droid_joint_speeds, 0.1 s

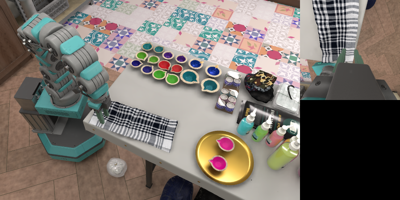R joints 28 4 7 17 -15 33 -18, 395 -285 63, 0 0 -100, -26 -97 0, 26. Torso joints 207. Camera 642 -753 856, -8 59 -80, 99 14 0

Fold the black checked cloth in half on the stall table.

[0.02, 0.02, 0.04, 0.04, -0.07, -0.07, -0.15, 0.68, 0.000]
